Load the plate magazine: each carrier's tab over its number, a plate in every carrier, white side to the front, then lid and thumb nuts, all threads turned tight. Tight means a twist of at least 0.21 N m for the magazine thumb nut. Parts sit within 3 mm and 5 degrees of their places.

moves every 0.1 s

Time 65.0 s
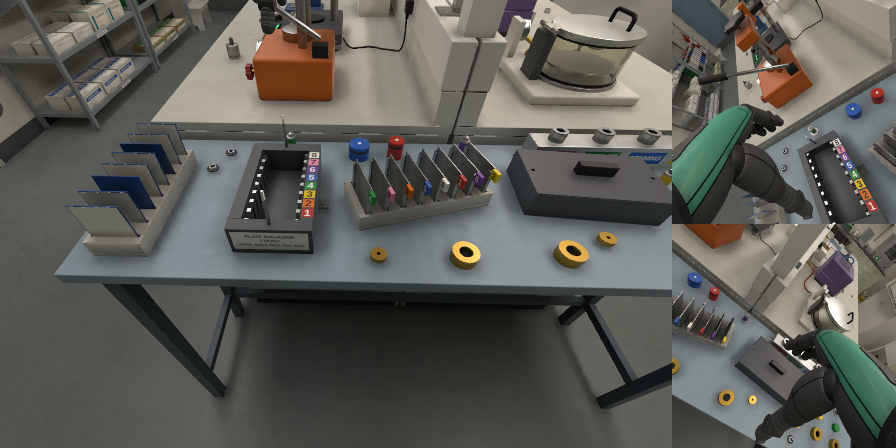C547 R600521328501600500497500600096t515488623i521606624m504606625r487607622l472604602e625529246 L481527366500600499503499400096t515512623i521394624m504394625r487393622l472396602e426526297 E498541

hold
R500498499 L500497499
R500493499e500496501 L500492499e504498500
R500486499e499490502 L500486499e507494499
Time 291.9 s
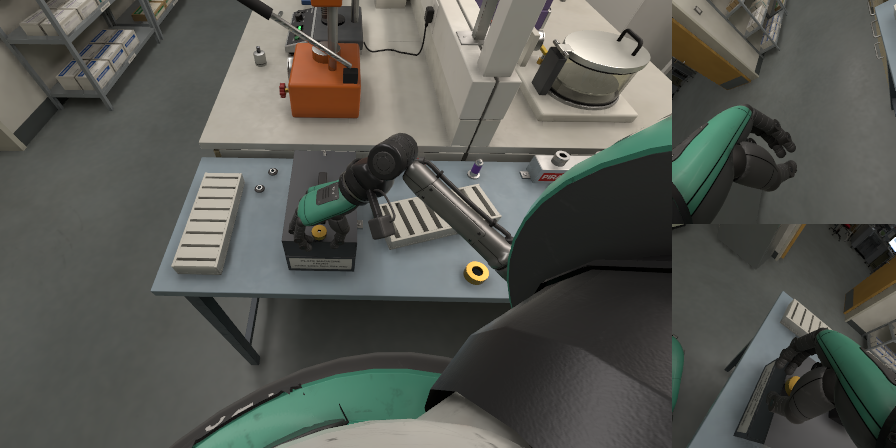C555 R494622329500600500400500502031t517525624i523571625m506570625r490540566l479539559e577594278 L361588261500600500547500412009t514465624i523441626m506441625r490459566l479460559e410587183 E471554

R511500527499495500500t498498500
R504500534500496500500
R496501532500496500500m499488498
R489501523500496499500i498492499m500490498
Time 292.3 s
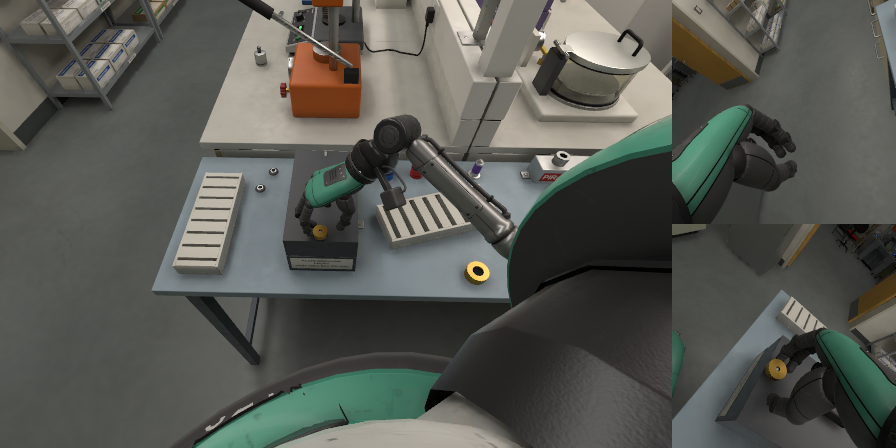C555 R495622339500600499400499494037t515523624i525578626m506572625r490540566l479539559e575593286 L361589261500600500547500412009t514465624i523441626m506441625r490459566l479460559e411587183 E471554

R480500510500495499500i499490499m500498500
R478499495501495500500i500497499m500501500
R482499483501495500500i501500500
R492499475500495500500i500502500e500505490
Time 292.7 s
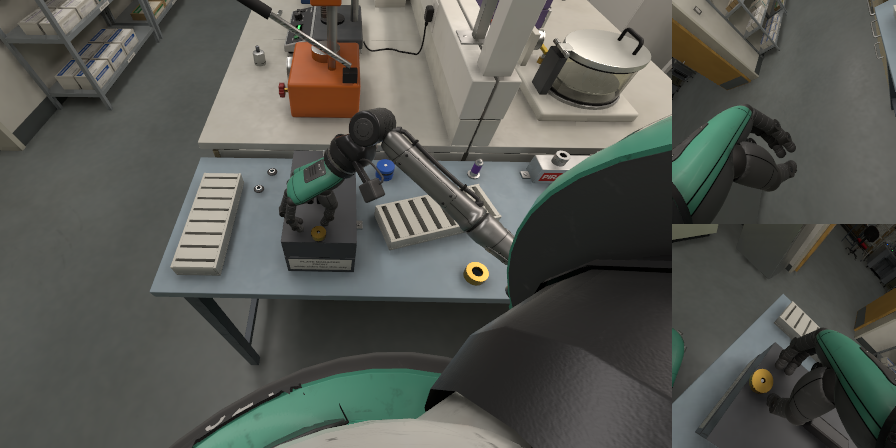C555 R487623338500600500401500487032t515523624i524569625m506570625r490540566l479539559e569593290 L361588261500600500547500412009t514465624i523441626m506441625r490459566l479460559e410587182 E471554

R503500470500495500500
R512501471500495500500
R518500477499495501500t513509501
R520499492500495501500t509511500
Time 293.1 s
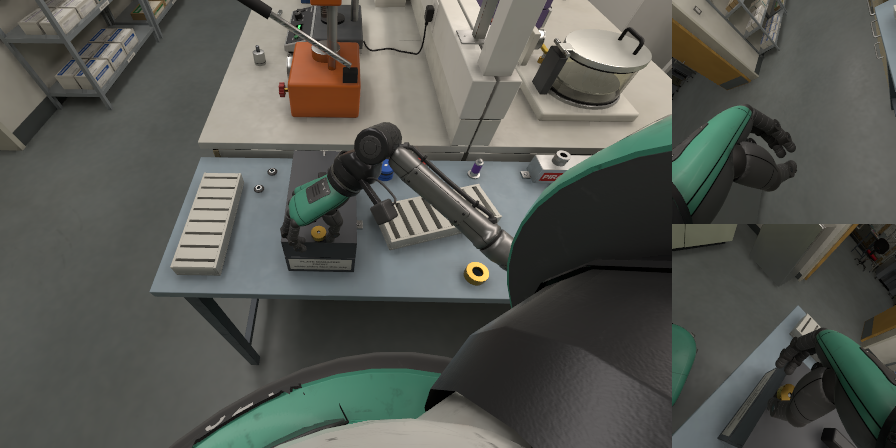C555 R491623328500600500402500479035t514521624i524571625m506570625r490540566l479539559e574593284 L361588261500600500547500412009t514465624i523441626m506441625r490459566l479460559e410587182 E471554

R520499506500495500500t502503500
R514500520499495499500t498500500
R504501530499495500500t497498500
R495500534500495500500
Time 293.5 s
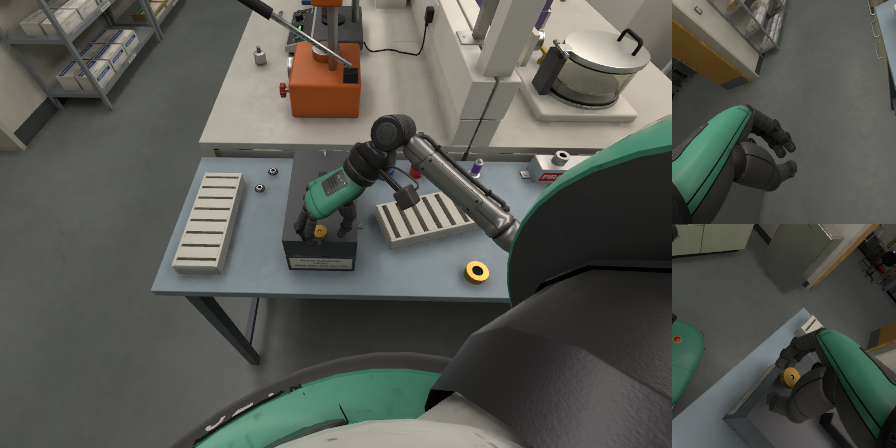C555 R496622334500600499404499472037t516524624i524572625m508581627r490540566l479539559e576591289 L361588261500600500547500412009t514465624i523441626m506441625r490459566l479460559e410587183 E471554

R488501529500496499500i500499500m498488498
R489501521501497499500i498491499m499490498
R494500509i498490499m500498500
Ri499497500m500501500
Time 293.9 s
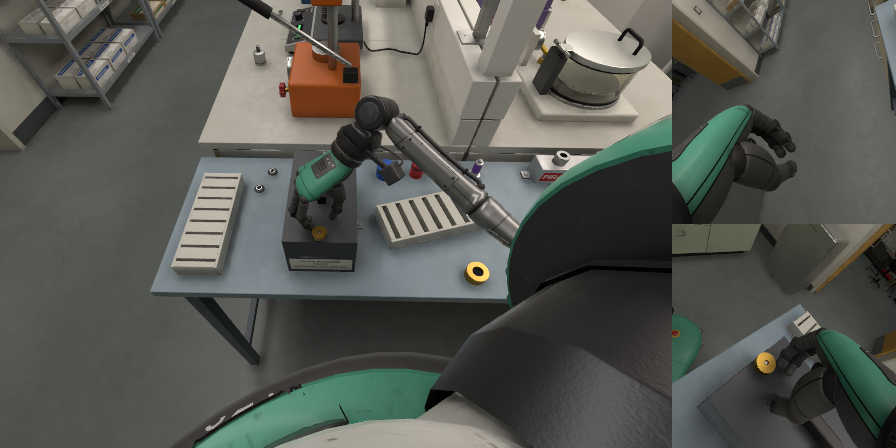C555 R492623342501600499406500467031t515523624i524570625m506568625r490540566l479539559e570590295 L361588261500600500547500412009t514465624i523441626m506441625r490459566l479460559e410587182 E471554

Ri500501500
hold
hold
R500501501
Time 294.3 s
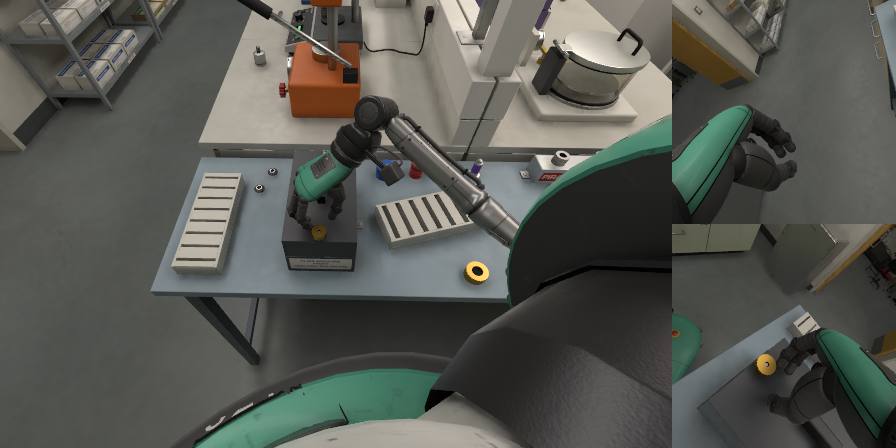C555 R492622342500600500406500467033t515523624i524571625m506570625r490540566l479539559e570590296 L361588261500600500547500412009t514465624i523441626m506441625r490459566l479460559e410587183 E471554

hold
R500501501
hold
hold
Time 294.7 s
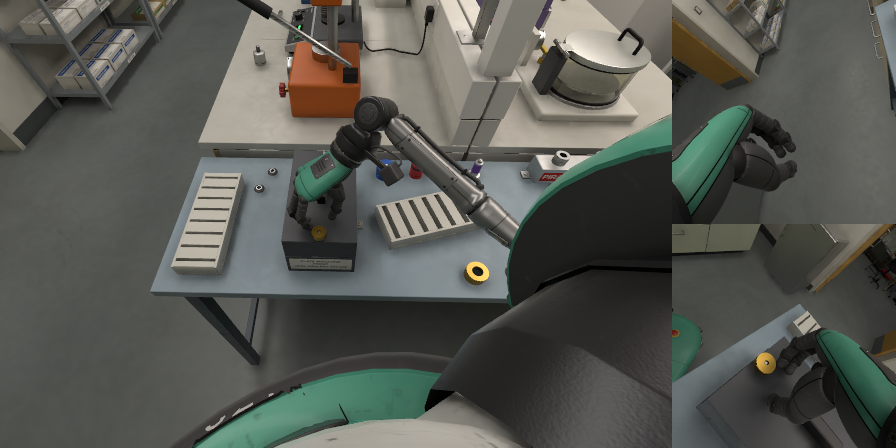C555 R492623342500600500406500467033t515523624i524571625m506570625r490540566l479539559e569590295 L361588261500600500547500412009t514465624i523441626m506441625r490459566l479460559e410587183 E471554

hold
R491499496
R483499491500500501500
R484499484
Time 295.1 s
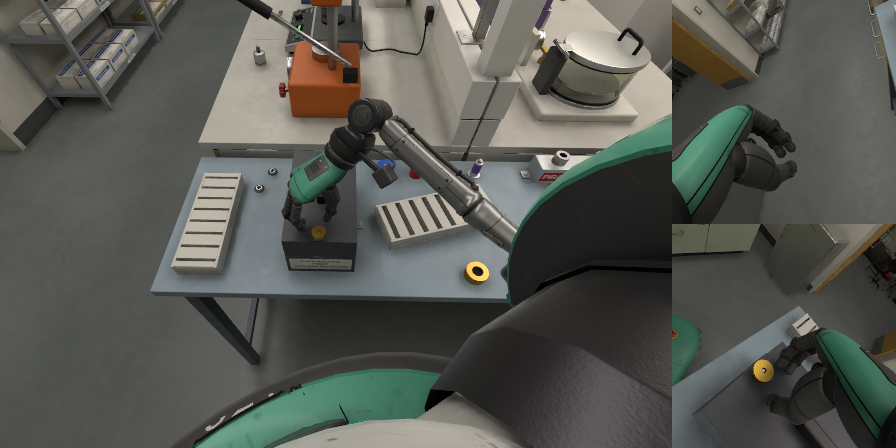C555 R488623340500600500406500467033t515523624i524571625m506570625r490540566l479539559e568591295 L361588261500600500547500412009t514465624i523441626m506441625r490459566l479460559e410587183 E471554

R493499478
R504499473e510505483
R513500471
R519500476t511505500
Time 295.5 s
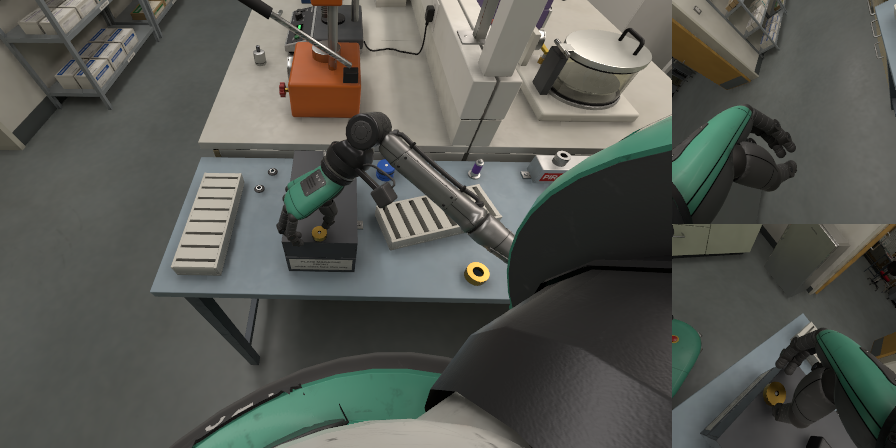C555 R489622331500600500406500467041t506514624i524571625m506570625r490540566l479539559e572593289 L361588261500600500547500412009t514465624i523441626m506441625r490459566l479460559e410587182 E471554

R521500487t512511500
R520500502t504505500
R515500514t500501500
R506500525t498499500
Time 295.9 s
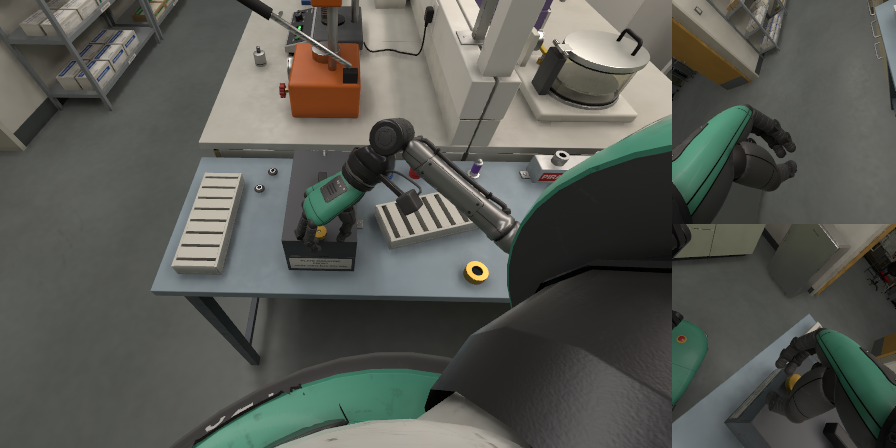C555 R496622330499600500406499467032t517524624i524571625m506571625r490540566l479539559e578591287 L361588261500600500547500412009t514465624i523441626m506441625r490459566l479460559e410587183 E471554

R497500531
R490500531t499499500m498492499
R486501525i499496500m498487498
R482501512i498490499
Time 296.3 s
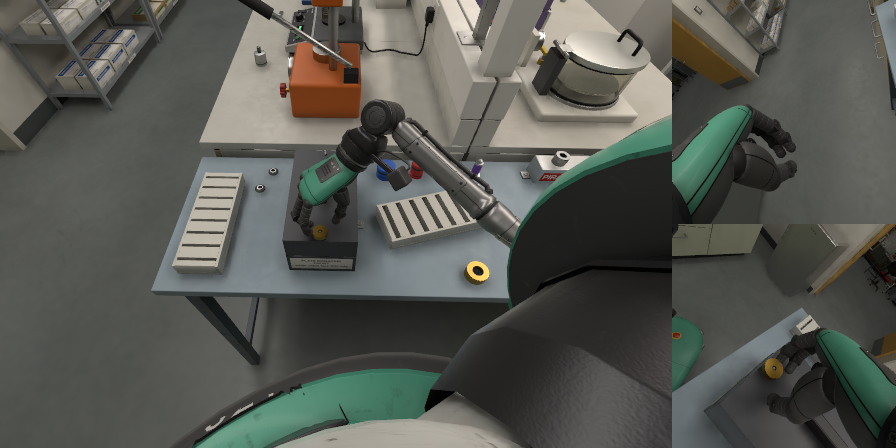C555 R493622340500600500406500467035t515523624i524575626m506571625r490540566l479539559e572590294 L361588261500600500547500412009t514465624i523441626m506441625r490459566l479460559e410587183 E471554

R479500498i499492499m500499500
R484499485i500499500m500502500
R492499477
R503500472e511505482
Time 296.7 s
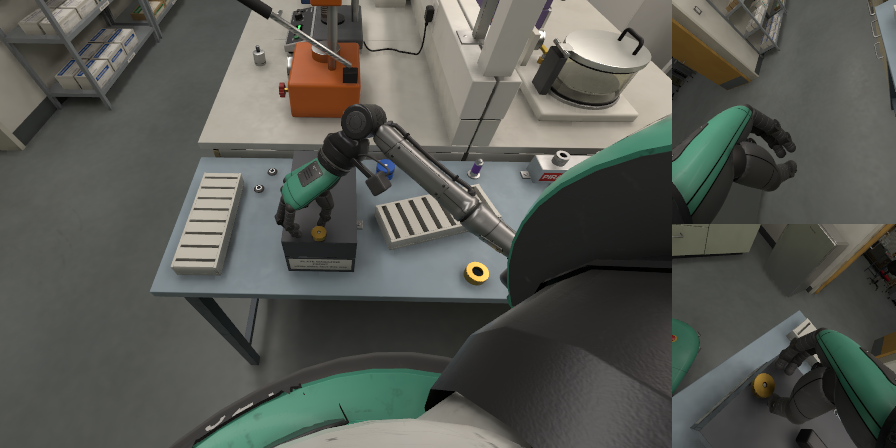C555 R486622336500600500406500467034t512521624i524570625m506570625r490540566l479539559e568592294 L361588261500600500547500412009t514465624i523441626m506441625r490459566l479460559e410587183 E471554

R513501471i500501500e517504479
R519501477t511506500
R521500487t512511500
R520499502t503505500
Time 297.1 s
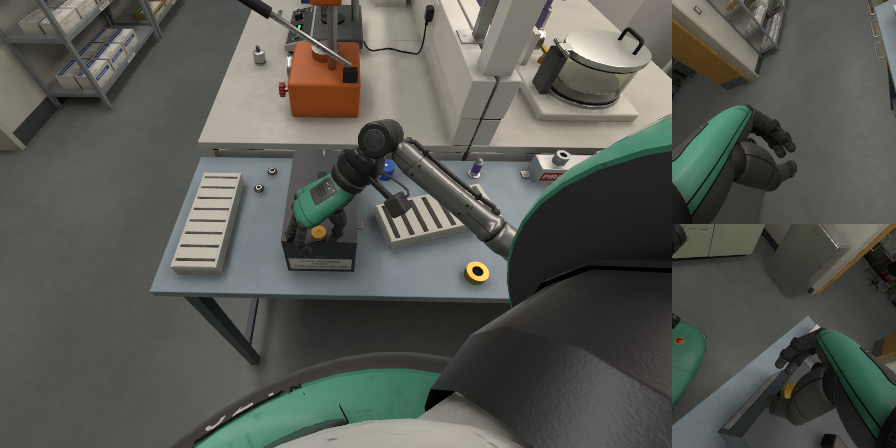C555 R493622328499600500406499467033t516523624i524571625m506571625r490540566l479539559e576592286 L361588261500600500547500412009t514465624i523441626m506441625r490459566l479460559e410587183 E471554

R515500514t499501500
R506501525t498499500
R497500531m500499500
R490500532m498492499
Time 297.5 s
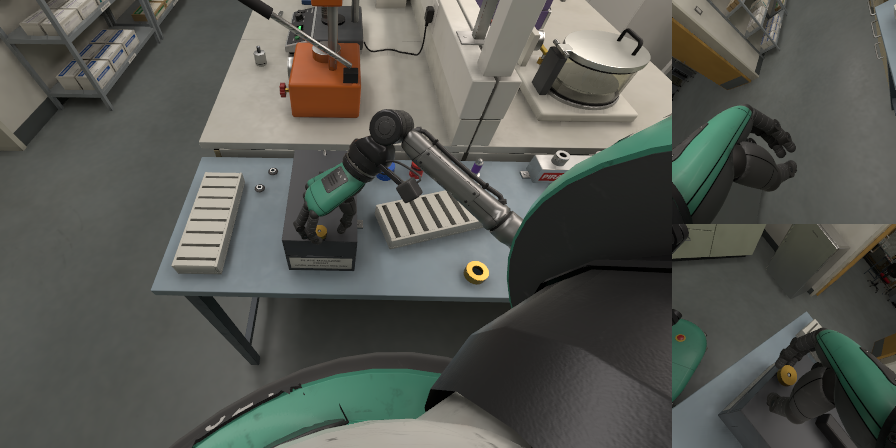C555 R496622335499600499406499466039t516523624i525574626m507581627r490540566l479539559e575590291 L361588261500600500547500412009t514465624i523441626m506441625r490459566l479460559e410587183 E471554

R486501525m499487498
R482501512i497490499
R479500497i498492499m500499500
R484499485i500498500m500502500
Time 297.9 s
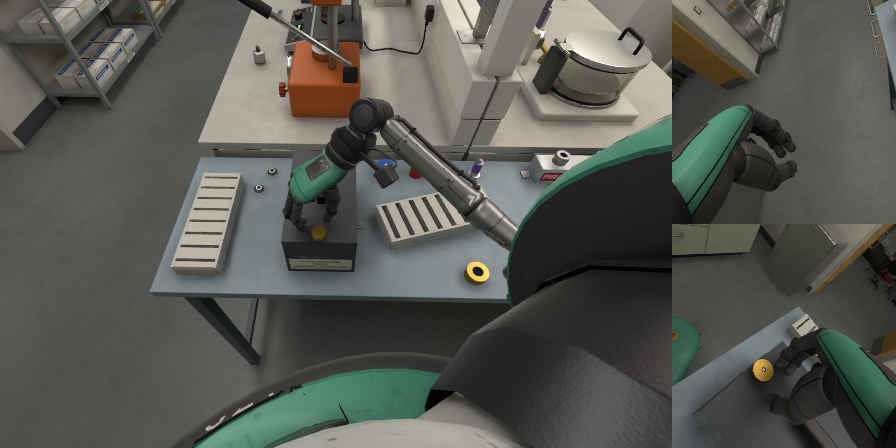C555 R488623340500600499406499467031t515523624i523570625m506569625r490540566l479539559e568591295 L361588261500600500547500412009t514465624i523441626m506441625r490459566l479460559e410587182 E471554

R492499477i500501500
R503499472i501502500
R512500471
R519501477t510506500e519501480
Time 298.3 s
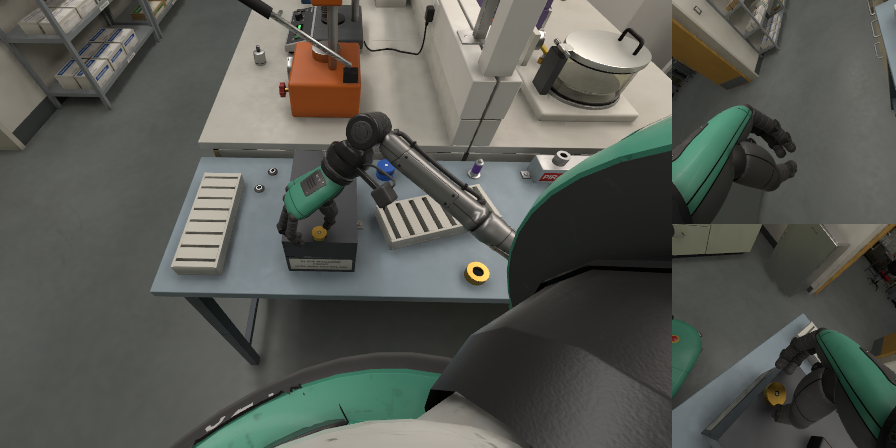C555 R489622331500600500406500467042t507514624i524570625m506571625r490540566l479539559e573592290 L361588261500600500547500412009t514465624i523441626m506441625r490459566l479460559e410587182 E471554

R521500487t511512500
R520500502t503505500
R515500514t500501500
R506501525t498499500
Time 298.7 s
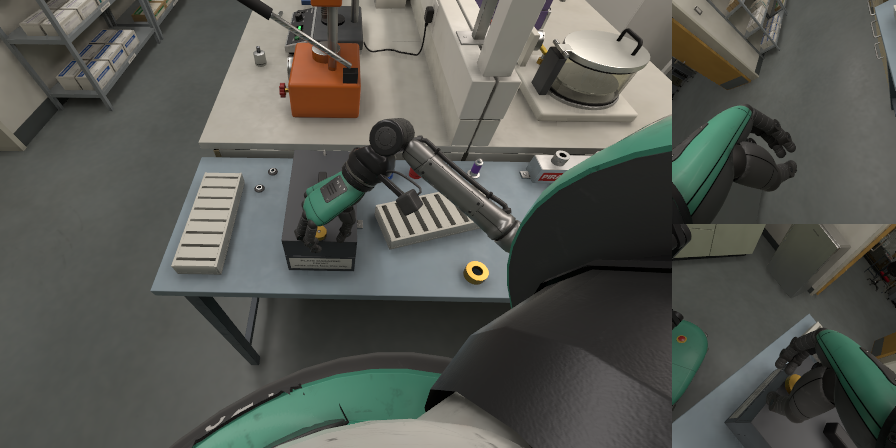C555 R496622330499600500406499467032t517524624i524571625m506572625r490540566l479539559e578591287 L361588261500600500547500412009t514465624i523441626m506441625r490459566l479460559e410587183 E471554

R497500531m500499500
R490500532t499499500m498492499
R485500526m498487498
R481500514i496491499m499492498
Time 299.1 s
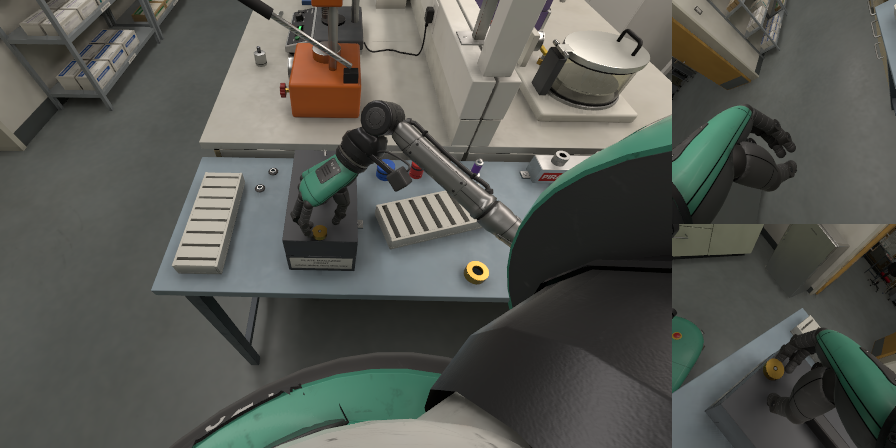C555 R493622340499600500406499467035t515523624i525576626m506571625r490540566l479539559e572590295 L361588261500600500547500412009t514465624i523441626m506441625r490459566l479460559e410587183 E471554

R479500499i497492499m500499500
R484500485i499498500
R492499477i500501500
R503499472m500501500
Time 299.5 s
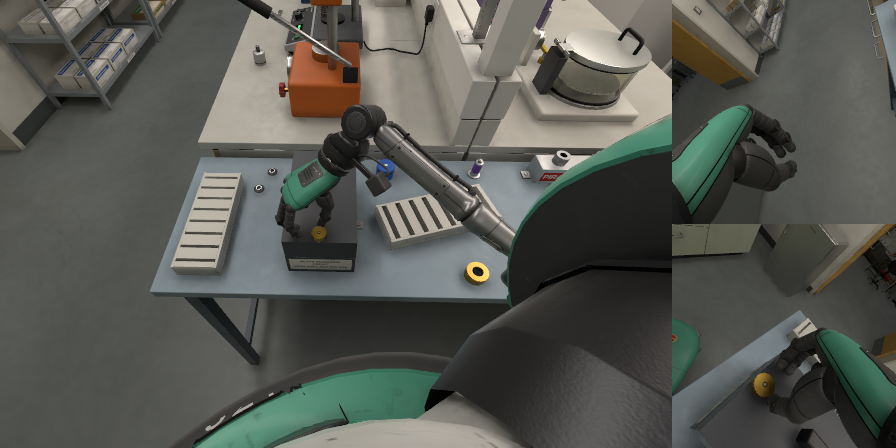C555 R486623336500600500406500467033t513521624i523570625m506570625r490540566l479539559e569591294 L361588261500600500547500412009t514465624i523441626m506441625r490459566l479460559e410587182 E471554

R513500471i501501500m500501500
R520501476t512504500
R522500485t518508501e518499485
R520499501t508506500
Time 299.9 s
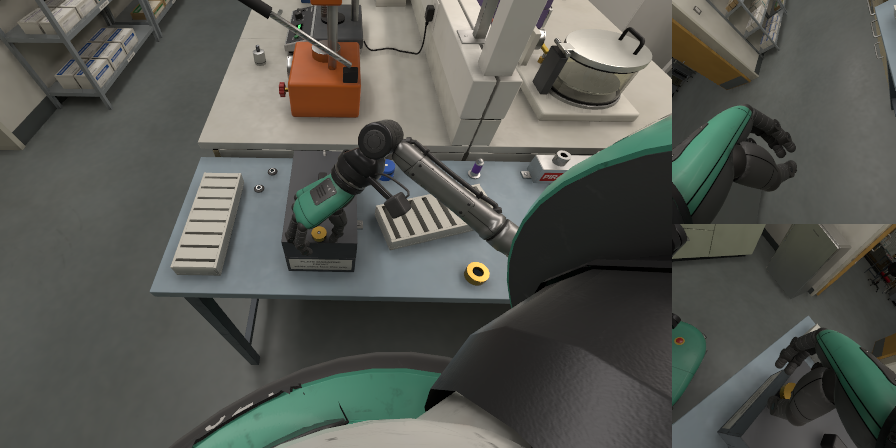C555 R493623328499600500406499467034t515522624i524571625m506571625r490540566l479539559e576591287 L361588261500600500547500412009t514465624i523441626m506441625r490459566l479460559e410587182 E471554

R515499512t501501500
R506500524t498499500
R497500532
R490500533m498494499
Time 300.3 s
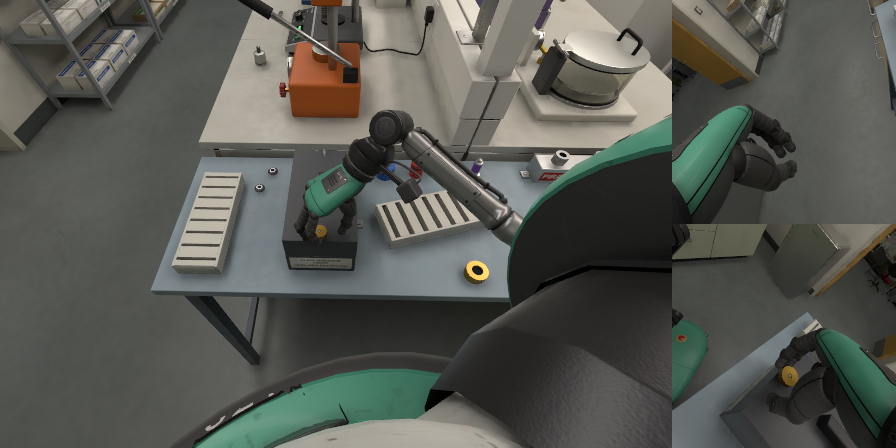C555 R496622335499600499406499466039t516523624i525572625m508581627r490540566l479539559e576590291 L361588261500600500547500412009t514465624i523441626m506441625r490459566l479460559e410587183 E471554

R486501526m498487497
R486501511i496492499m499490497
R490501493i497491499m500498499
R497500483i499498500m500502501
